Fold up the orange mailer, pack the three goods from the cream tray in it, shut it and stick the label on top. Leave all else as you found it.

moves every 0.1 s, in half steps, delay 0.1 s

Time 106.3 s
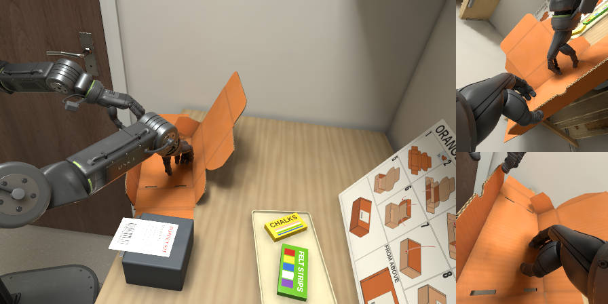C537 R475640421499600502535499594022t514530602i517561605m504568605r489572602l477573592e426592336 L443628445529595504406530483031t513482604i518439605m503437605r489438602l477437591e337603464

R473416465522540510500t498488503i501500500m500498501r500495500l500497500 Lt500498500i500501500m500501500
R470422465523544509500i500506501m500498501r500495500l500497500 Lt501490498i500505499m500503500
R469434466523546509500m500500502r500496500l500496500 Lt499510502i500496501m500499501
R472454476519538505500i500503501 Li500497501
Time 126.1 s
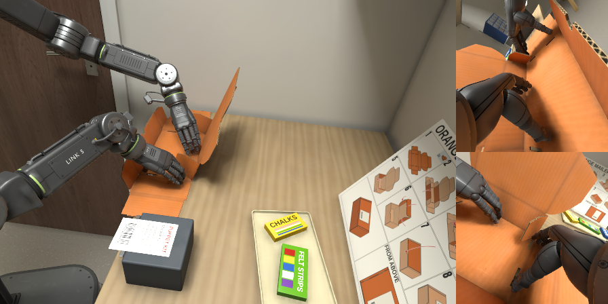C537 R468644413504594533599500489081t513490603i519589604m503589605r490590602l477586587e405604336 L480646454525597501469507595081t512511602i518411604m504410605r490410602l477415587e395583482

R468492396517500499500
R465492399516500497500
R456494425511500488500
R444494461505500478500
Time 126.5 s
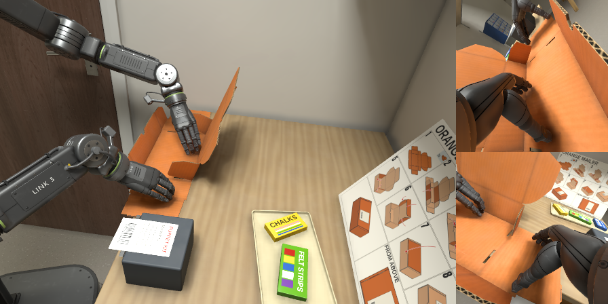C537 R463642397506591541599499489081t513490603i518589604m503589605r490590602l477586587e395604319 L480646454525597501470507595081t512512602i518411604m504410605r490410602l477414587e395583482

R434494490501500467500
R434494508500498463500
R457496536505498462500
R490502563510496463500e461514543 Lt505494501
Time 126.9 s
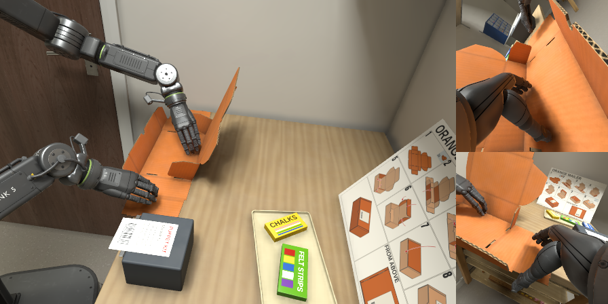C537 R454641397522588542598481490081t513490603i518589604m503589605r490590602l477586587e383605316 L480646454525597501470507595081t511511602i518411604m504410605r490410602l477414587e395583482

R519504563511496473500e493512548
R534504544
R541502521505498496500 Lt505495501
R542502507
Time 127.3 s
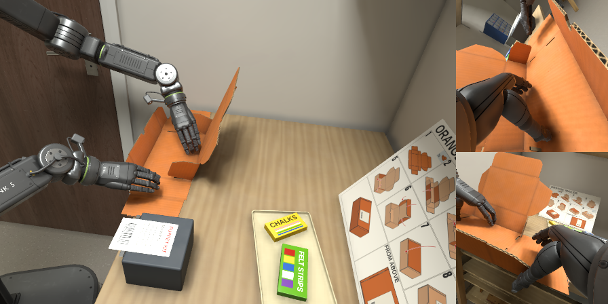C537 R457641405531583547595470490081t513490603i518589604m503589605r490590602l477586587e383607322 L480646454526597501470507595081t511511602i518411604m504410605r490410602l477414587e395583482

R544502502501500504500
R544504502t499500500
R534502503501500504500
hold
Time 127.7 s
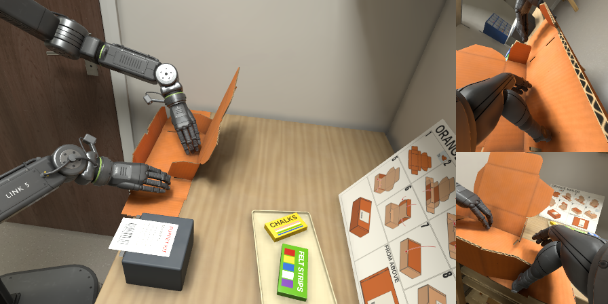C537 R464641405530583547595472490081t513489603i518589604m503589605r490590602l477586587e387607323 L480646454525597501469507595081t511511602i518411604m504410605r490410602l477413586e395583482

hold
hold
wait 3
R504502502t500501500
hold
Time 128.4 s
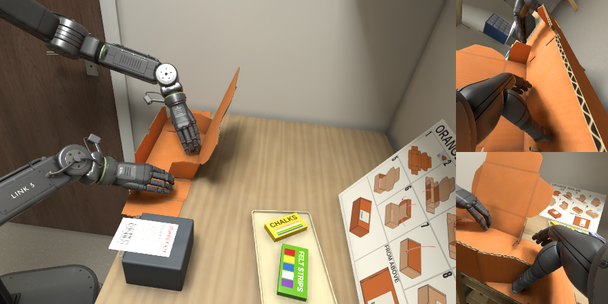C537 R464641405529583548596472490081t512489603i518589604m503589605r490590602l477586587e388607323 L480646454525597501469507595081t511511602i518411604m504410605r490410602l477413586e395583482

hold
hold
hold
hold
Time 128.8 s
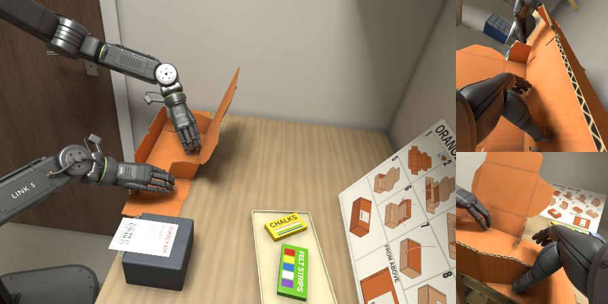C537 R465641405529583548596472490081t512489603i518589604m503589605r490590602l477587586e388607324 L480646454525597501469507595081t511511602i518411604m504410605r490410602l477413586e395583482

hold
hold
Rt501502501
hold
Rt501502500
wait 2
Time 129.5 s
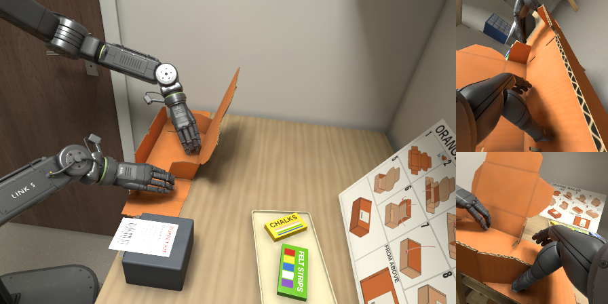C537 R464641405529583548596472490081t513490603i518589604m503589605r490590602l477587586e388607324 L480646454525597501469507595081t511511602i518411604m504410605r490410602l477413586e395583482

Rt500502500
Rt500504501
R509502505498500507500t500505502
R521506516500502521500t500505502
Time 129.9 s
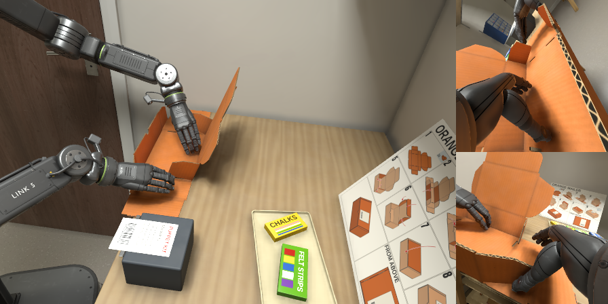C537 R465642405529583548596473490081t513491603i518589604m503589605r490590602l477587586e389607324 L480646454525597501469507595081t511511602i518411604m504410605r490410602l477413586e395583482

R535510526500502537500t500505501
R541514533500502547500t501503500
R543512545493500545500e585484552
R537512563483500533500t502500500e578484575
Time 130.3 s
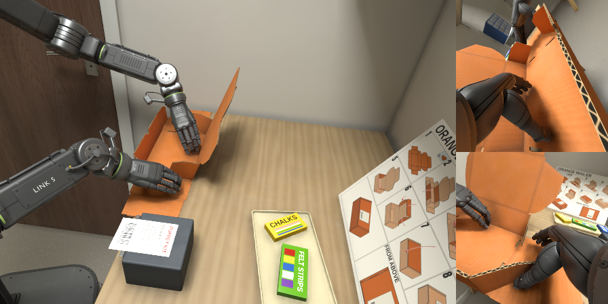C537 R470644409511588547599493489081t512494603i518589604m503589605r490590602l477587586e399605329 L480646454526597501469507595081t511511602i518411604m504410605r490410602l477413586e395583482

R527508576473500517500
R513504575468500509500
R501502570465500505500t503500500
R496502564467500504500
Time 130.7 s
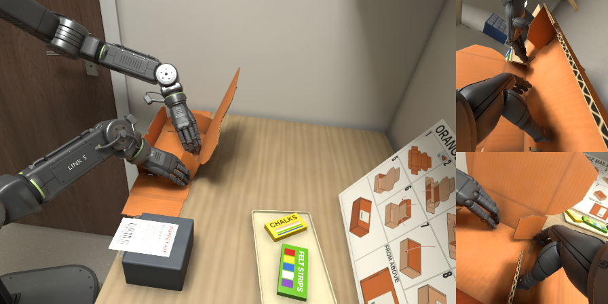C537 R472645420503594533599500489081t512494603i517589604m503589605r490590602l477587586e407603343 L480646454525597501469507595081t511511602i518411604m504410605r490410602l477413586e395583482

R494502552471500503500
R495500535t503499500
R497498505494500499500i501501500
R496496467507500499500
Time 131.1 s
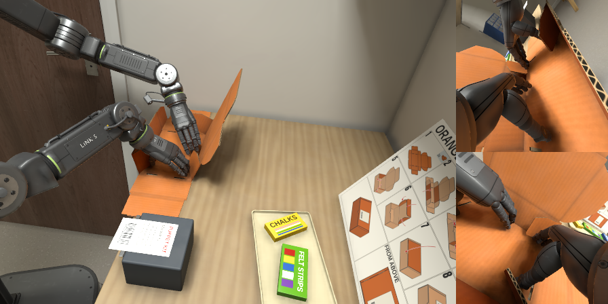C537 R471645426502598522599500490081t514494604i518589604m503589605r490590602l477587586e409601352 L480646454525597501469507595081t511511602i518411604m504410605r490410602l477413586e395583482

R495494434516500497500
R492492416522500498500e472520395
R493492423522500498500
R496494449t499498500
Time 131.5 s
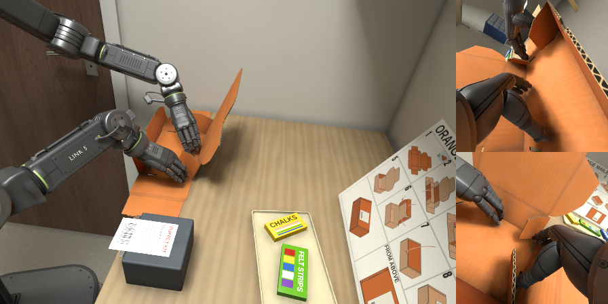C537 R470643415504595531599500489081t515493604i518589604m503589605r490590602l477587586e406604339 L480646454525597501469507595081t511511602i518411604m504410605r490410602l477413586e395583482

R498498476t498496500
hold
hold
hold
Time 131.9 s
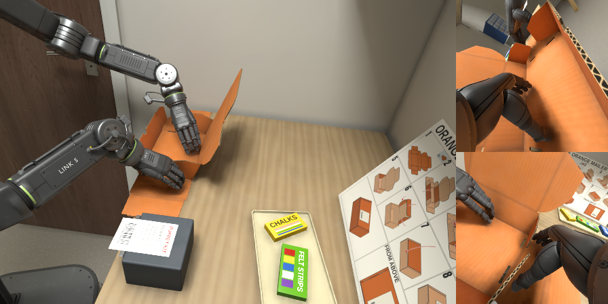C537 R469643412504594534599500489081t513490603i518589604m503589605r490590602l477587586e404604335 L480646454525597501469507595081t511511602i518411604m504410605r490410602l477413586e395583482

hold
R491494458507486499500t499506501i499498501m500498500r500497500l500498501
R480488420513472500500t499512501i499492501m500493500r500492500l500494503
R469484404509464495500t500515501i500488501m500489500r500488500l500490505
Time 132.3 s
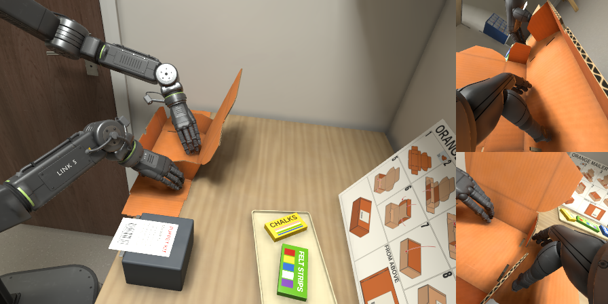C537 R468642407502593537600500495079t513495604i517586605m503587605r490587602l477584588e403604328 L480646454525597501469507595081t512511602i518411604m504410605r490410602l477413586e395583482

R462484417500462487500t500513500i500488500m500489500r500489500l500489504
R458488447488466479500t500505500i500490500m500488500r500489500l500495502
R456494469480468473500t500504500i500496500m500495500r500496500l500496501 Lt505494502
R453498484474470469500i500496500m500495500r500496500e482488460
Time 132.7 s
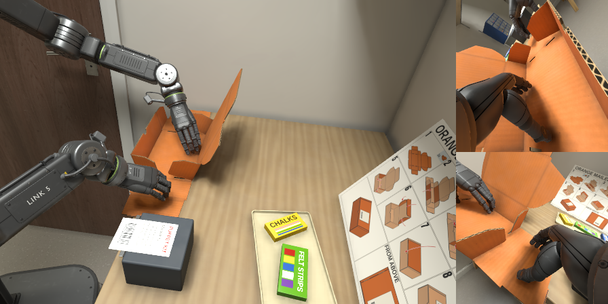C537 R462640396504594534599491514055t513506604i517573606m503573605r490574602l477574592e400601312 L480646454525597501470507595081t511512602i518411604m504410605r490410602l477413586e395583482

R454500489470472468500t500506500i500499500m500501500r500497500e484492469
R454500492470474468500t500511500i500496500m500499500
R454500492470474468500t500502500i500499500m500499500
R454500492470474468500t500497500m500497500
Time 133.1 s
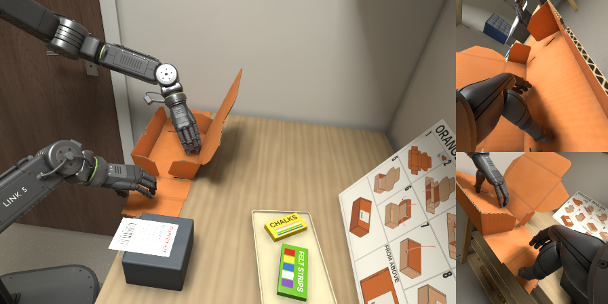C537 R455640393517596521592477531045t513514605i517570606m503573605r490571602l477573592e397600307 L480646454525597501470507595081t511512602i518411604m504410605r490410602l477413586e395583482

R454500492470474468500m500498500
R454500489470474468500 Lt505494501
R455500490472472466500
R454500489470472465500 Lt505495501
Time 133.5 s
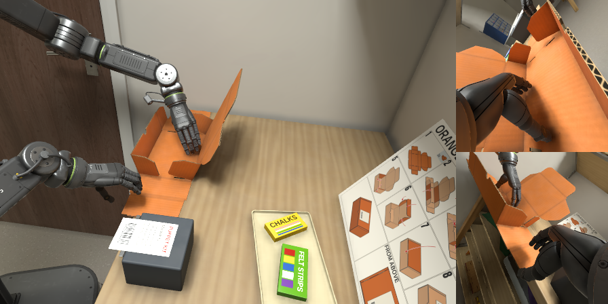C537 R448639391533594509581467548050t513509605i518570605m503571606r490571602l477573592e393599304 L480646454525597501470507595081t511511602i518411604m504410605r490410602l477413586e395583482

R457502492470472468500
R457506502470470473500
R463510515469468479500
R468512527469464484500
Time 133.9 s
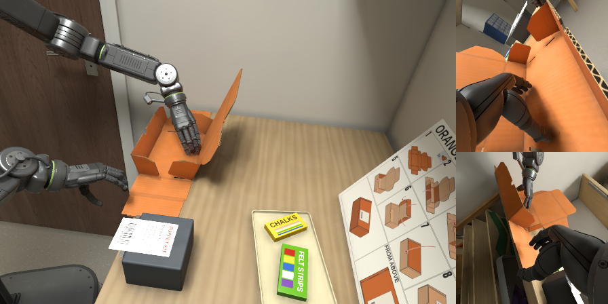C537 R441640390547588501566464566050t513508605i518570605m503571606r490571602l477573592e391598301 L480646454526597501470507595081t511511602i518411604m504410605r490410602l477413586e395583482

R473514536468462490500e530500511
R472516539468460493500e537500516
R474516540468460493500e539500519
R472516542468458493500
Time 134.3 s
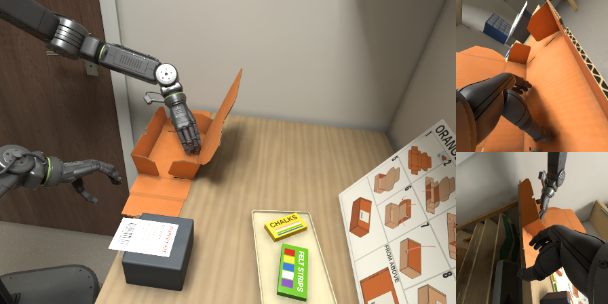C537 R437642395553585497548473584050t513508605i518570605m503571606r490571602l477573592e396598303 L480646454525597501470507595081t511512602i518411604m504410605r490410602l477413586e395583482

R472516542468458493500
R472516542468460493500
R476516543469462494500
R493512563475470495500
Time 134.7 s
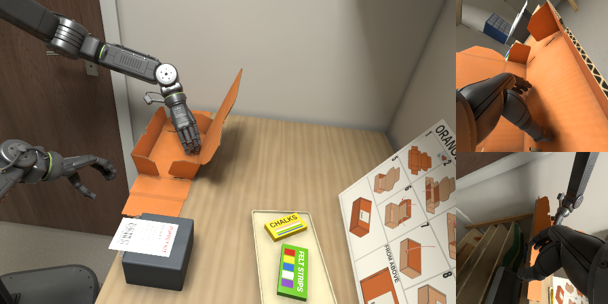C537 R432644401558581494527488595050t513508605i518570605m503571606r490571602l477573592e401599308 L480646454525597501470507595081t511512602i518411604m504410605r490410602l477413586e395583482

R513508588483478498500
R534504612
R546500621e542512616
R546496592500498503500
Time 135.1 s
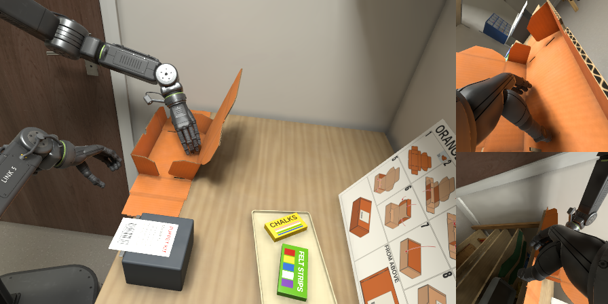C537 R435645416560580493518495598050t513508605i518570605m503571606r490571602l477573592e407602322 L480646454525597501470507595081t511512602i518411604m504410605r490410602l477413586e395583482

R542492553501498504500
R537490519501500507500
R534488503502500509500
R533486499501500510500
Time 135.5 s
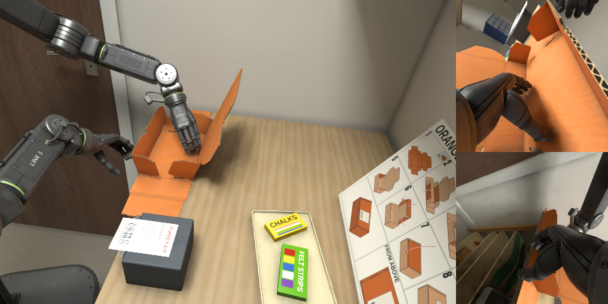C537 R441644423557582494518495598050t513508605i518570605m503571606r490571602l477573592e411600329 L480646454525597501469507595081t511511602i518411604m504410605r490410602l477413586e395583482

R531486497502500512500l499501500
R523488499
R514494498l498501499
Rl498501499
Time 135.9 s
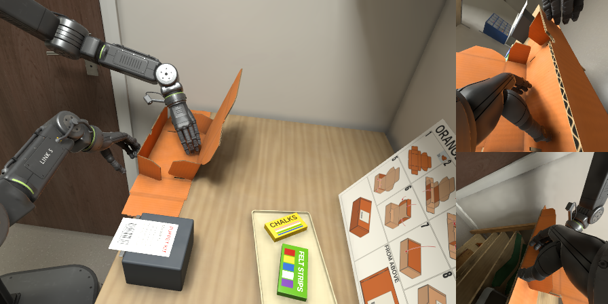C537 R445642422553584494518495598050t513508605i518570605m503571606r490571602l478573592e415599328 L480646454525597501470507595081t511511602i518411604m504410605r490410602l477413586e395583482

hold
Rl497499500
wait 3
Rl496498501
hold
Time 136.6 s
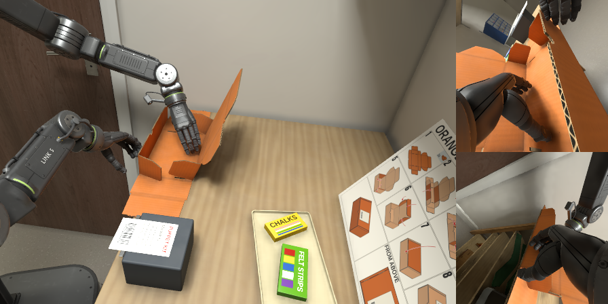C537 R445642422553584495518495598050t513508605i518570605m503571606r490571602l478573591e415599328 L480646454526597501470507595081t511511602i518411604m504410605r490410602l477413586e395583482

hold
Rl497498501
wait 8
Rl497499500
hold
hold
hold
hold
hold
hold
R483512504499500493500
R460520499498500488500
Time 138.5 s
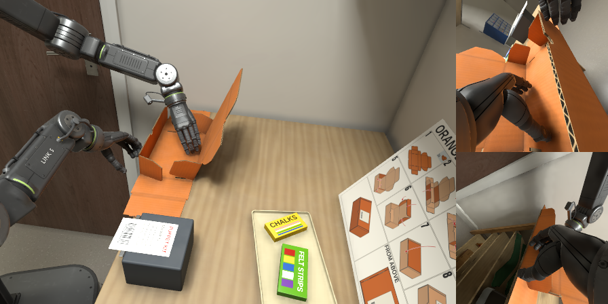C537 R445642422554584494518495598050t513508605i518570605m503571606r490571602l476572592e414599328 L480646454526597501470507595081t511511602i518411604m504410605r490410602l477413586e395583482

R437522469500500487500
R431520433501502489500l501501500
R447526414510506487500l503501500
R471538415520510483500e438500416
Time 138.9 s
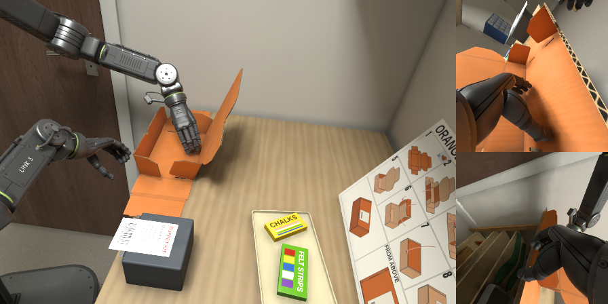C537 R435645415560580495518493598050t513508605i518570605m503571606r490571602l475573592e406601320 L480646454525597501470507595081t511511602i518411604m504410605r490410602l477413586e395583482

R495550429529514478500
R510558437534516475500
R514564442536518475500
R515568440536516475500
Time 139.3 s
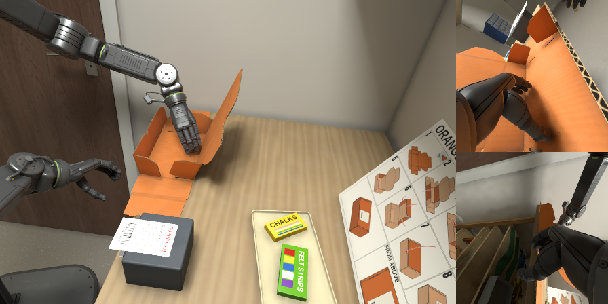C537 R436653404569572502525474593050t513508605i518570605m503571606r490571602l477573592e395602311 L480646454525597501470507595081t511511602i518411604m504410605r490410602l477413586e395583482

R515568428530512480500
R520566418521506485500
R530558430
R537548456
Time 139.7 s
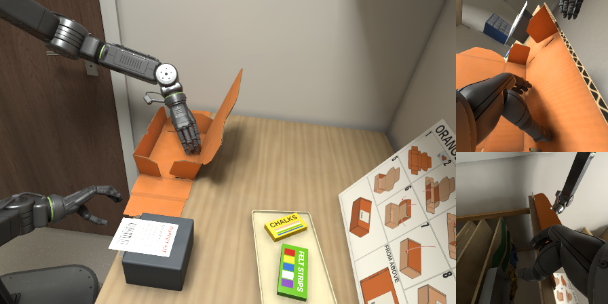C537 R439663392576565508526459587050t513508605i518570605m503571606r490571602l477573592e391601307 L480646454526597501470507595081t511511602i518411604m504410605r490410602l477413586e395583482

R531530482
hold
R508506501
hold
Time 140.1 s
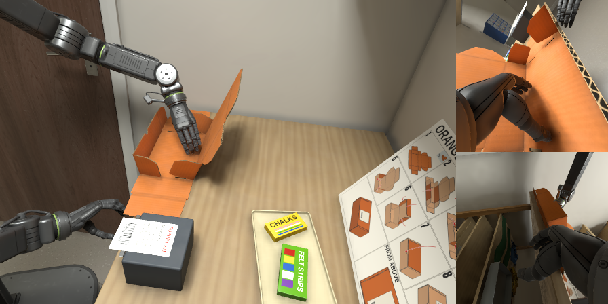C537 R442666390576564508526458587050t513508605i518570605m503571606r490571602l477573592e393601308 L480646454526597501470507595081t511511602i518411604m504410605r490410602l477413586e395583482

hold
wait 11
R523500499 L498518501497500500500
R539494496 L498516501501500502500
R540472492e524486482 L497516500505498503500
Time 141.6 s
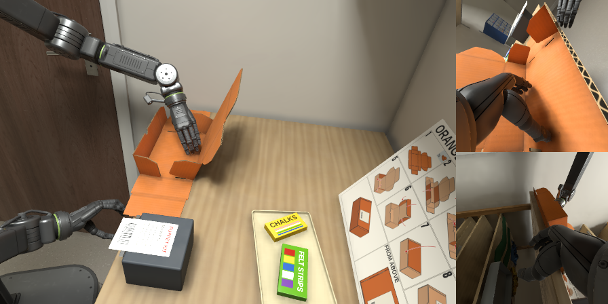C537 R444666390576564508526458587050t513508605i518570605m503571606r490571602l477573592e394601308 L480646454525597502469506595081t511511602i518411604m504410605r490410602l477413586e395583482

R528448490 L497514500505498503500
R515436493 L497512500503498503500
R507436496
R504442502l499500500
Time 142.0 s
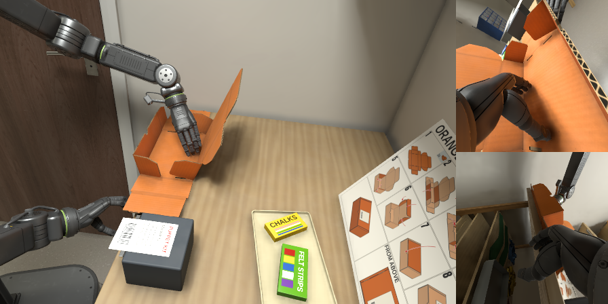C537 R448659388576565508526458587050t513508605i518570605m503571606r490571602l478573592e396598303 L480647454524597507468501595081t511510602i518410604m503409605r490410602l477413586e395583483

R505444503
R506442510500498503500 Lm500501501
R507438515498494504500 L496510498m500502501
R507434520499490506500
